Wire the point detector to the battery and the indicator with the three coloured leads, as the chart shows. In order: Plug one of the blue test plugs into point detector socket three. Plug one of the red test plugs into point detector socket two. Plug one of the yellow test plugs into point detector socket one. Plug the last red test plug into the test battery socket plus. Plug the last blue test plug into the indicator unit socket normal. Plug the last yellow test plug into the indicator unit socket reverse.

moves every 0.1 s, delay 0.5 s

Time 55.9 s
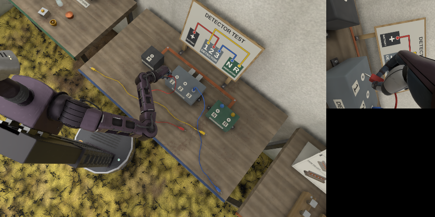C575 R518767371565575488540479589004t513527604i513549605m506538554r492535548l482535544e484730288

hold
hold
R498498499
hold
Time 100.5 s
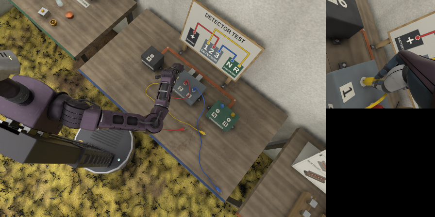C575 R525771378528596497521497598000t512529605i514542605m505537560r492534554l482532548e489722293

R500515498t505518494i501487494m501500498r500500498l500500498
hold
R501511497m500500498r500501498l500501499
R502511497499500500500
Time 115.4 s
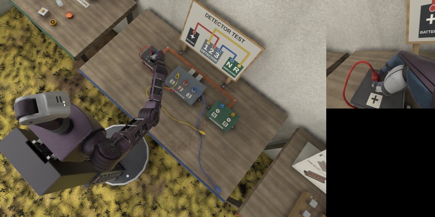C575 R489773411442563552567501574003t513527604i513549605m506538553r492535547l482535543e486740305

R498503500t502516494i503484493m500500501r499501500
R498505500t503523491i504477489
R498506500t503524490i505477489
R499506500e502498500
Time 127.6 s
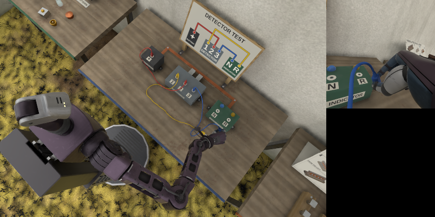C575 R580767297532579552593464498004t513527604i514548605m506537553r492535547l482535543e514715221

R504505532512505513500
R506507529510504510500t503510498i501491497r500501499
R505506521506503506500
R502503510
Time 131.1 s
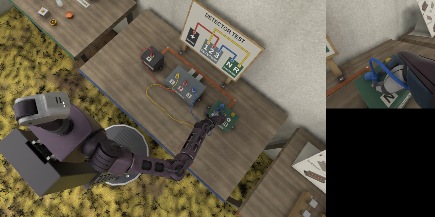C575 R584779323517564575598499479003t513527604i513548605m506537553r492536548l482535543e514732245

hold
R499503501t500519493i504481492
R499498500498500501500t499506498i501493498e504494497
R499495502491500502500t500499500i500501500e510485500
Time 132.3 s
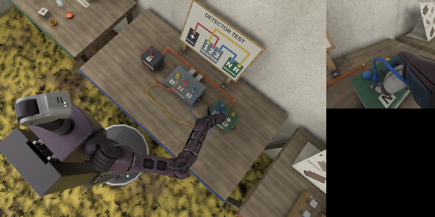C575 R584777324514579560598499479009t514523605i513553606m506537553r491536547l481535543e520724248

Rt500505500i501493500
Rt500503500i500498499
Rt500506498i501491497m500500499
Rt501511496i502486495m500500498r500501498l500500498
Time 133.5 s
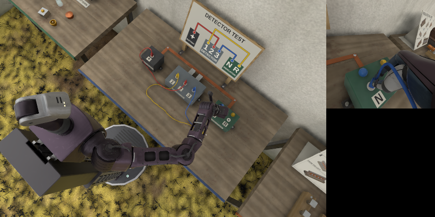C575 R584774324507596527598499479000t513531605i518545606m506537560r492534553l483533548e522720260

R499512501m500500498r500501498l500501498
hold
hold
R498504500m500501499r499501499l500501499
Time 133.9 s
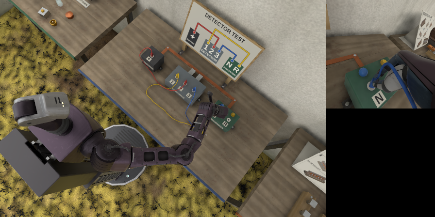C575 R584774324508596528598498479000t512530605i515545606m505537556r492534550l483533546e522720260

R499498500
R499497500
Rt502513496r500501499l500501500
R498499500t501508498i501492497m500500502r500500501l500500501
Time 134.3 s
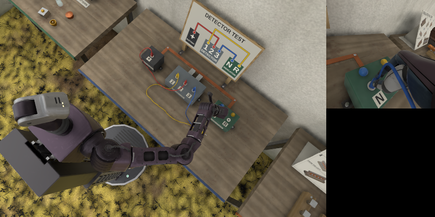C575 R584775324508596528598498479000t512531604i514545606m505537554r492534548l482534544e522721260

Rt501498499i500504499m500499506r500499505l501499504
Rt501491500i499513500l500499504
Rt501490500i499514499l500499505
Rm500500502r500500502
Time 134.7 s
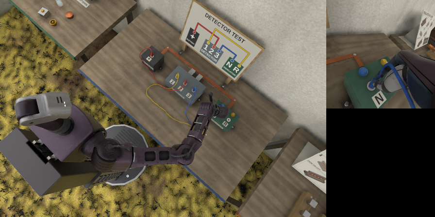C575 R584775324507596527598499479000t512530604i514545606m505538553r491535548l482535543e522720260

Ri500504500m500500502r500500502l501499502
Rt500499500
R497493496m500500502r500500502l500500501
R495482489
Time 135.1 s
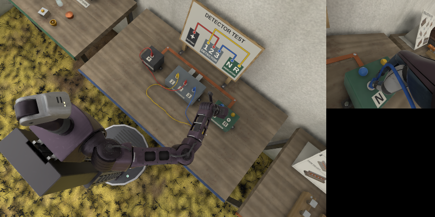C575 R584775324507596527598499479007t513525604i513552606m505537559r491534552l482534547e522720260

R490471479e506484469
R483465469e505479457
R479469466498498499500e502479455
R479479470494494498500
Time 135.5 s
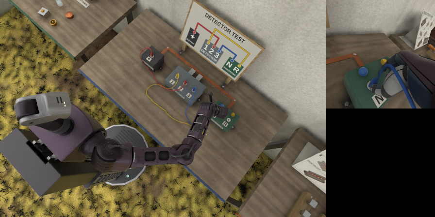C575 R584775324507596527598499479016t513520604i513559605m505537561r491534554l482533550e522720259

R481488478491489496500
R484494484488486495500
R485498487487485495500
R486500487487485495500
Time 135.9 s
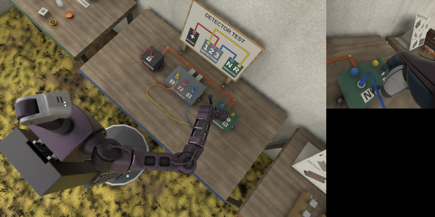C575 R580764315508596527598498479016t513520604i513559605m505537562r491534555l482533550e524713244

R486502487487485495500
R486505488487485495500
R487508490487484495500
R488511491488484494500
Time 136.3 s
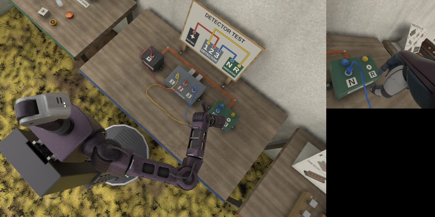C575 R573759306510598515599491495016t513520604i513559605m505537562r491534555l482533550e523709235

R490515494488485494500
R493517496488485495500
R495519499487485495500
R496519500487485494500
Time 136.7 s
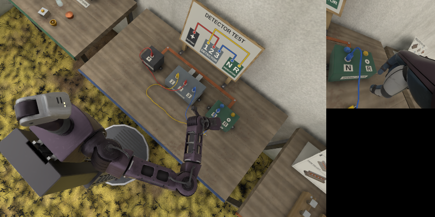C575 R568760300516599500597485518016t513520604i513559605m505537562r491534555l482533550e521707230

R496519501487485494500
R496519501488485494500
R496519500488485495500
R497519499488485495500
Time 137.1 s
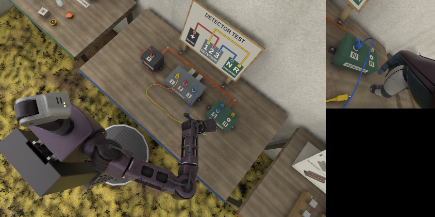C575 R565767297524596488589483542016t513520604i513559605m505537562r491534555l482533550e521708229

R497519500487485494500
R496519499487485494500
R495519498487485494500e500504504
R494519498488484495500
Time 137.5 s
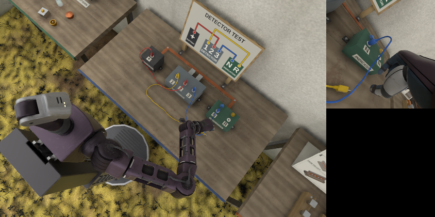C575 R564774297536591477577485562016t513520604i513559605m505537562r491534555l482533550e520711231

R495514498490488496500
R497507499495494498500
hold
R499500500
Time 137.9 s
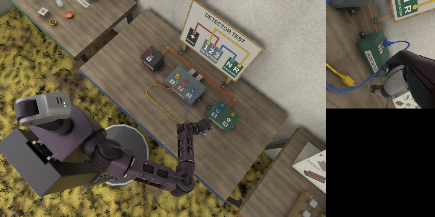C575 R563782296548583470561493579016t513520604i513559605m505537562r491534555l482533550e520714232

hold
R498500502
R491500510500502500500
R483502517500503500500
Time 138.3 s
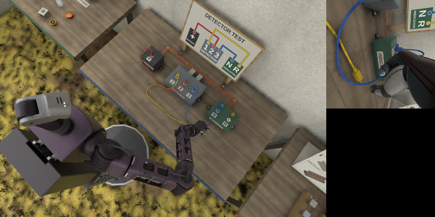C575 R562787296556577468550500587016t513520604i513559605m505537562r491534555l482533550e520715233

R482512518
R488522512500501499500
R495524505
R499519500
R504514492
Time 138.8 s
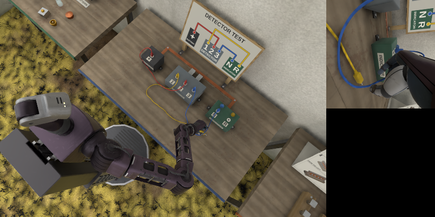C575 R559787299555577467552500586016t513520604i513559605m505537562r491534555l482533550e520717236

R509511485t500505500i500495500
R513506484
R514503488t500505500i500494500
R509501494t500504500i500494500
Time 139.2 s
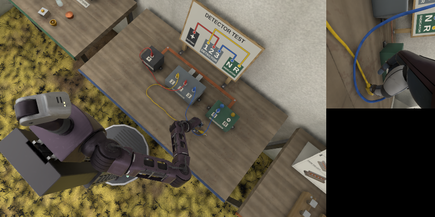C575 R557796302555577467552499585016t513520604i513559605m505537562r491534555l482533550e518723240

Rt499504500i500494500
Rt499504500i500494500
Rt500501499i500497499
Rt501505498i501493497l501500499
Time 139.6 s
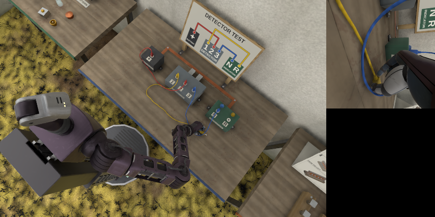C575 R561799296555577467552499585008t513524605i513554606m505537562r491534555l482533550e518723238

Rt501510497i502489496m500500497r500500498l501500498
Rt501513496i502488496
Ri502489496r500500498l501500498
Rm500500497r500500498l501500498
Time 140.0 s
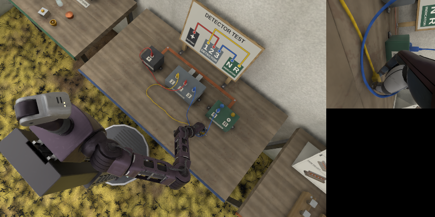C575 R562799296555577467552499585004t512526605i513550606m505537562r491534555l482533550e518723238

R495495504t501511497r500500498
R489488510m500500497r500500498l500500498e503494503
R484476515
R481463518i501490497m500500498r500500498l500500498
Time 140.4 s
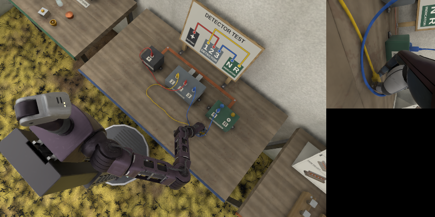C575 R562799296555577467552499585003t513527604i513549605m505537559r491534553l483533548e518723238

R484458514503503501500m500500498r500500498
R491461507509506504500m500500498r500500498l500500498
R498464501514509505500i502490496m500501498r500501498l500501499
R502468497515510506500l500501499
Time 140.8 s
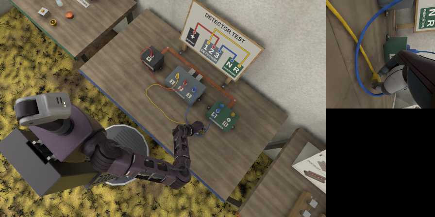C575 R559795299555577467552499585003t513527604i514548605m505537556r492534551l482533546e519721239

R504470496516510506500
R505470495517510506500
R506470494517510506500
R507470493516509506500
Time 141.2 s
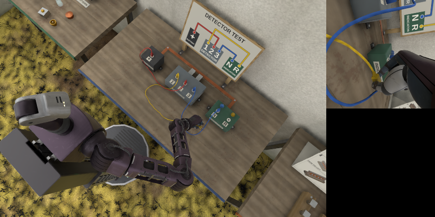C575 R555779303550582472558492581003t513527604i513549606m505537554r492534549l482533544e520715235

R509471492516509506500t501510497r500501499l500501499
R510472493516509506500
R511473493517510506500
R513474494517510507500
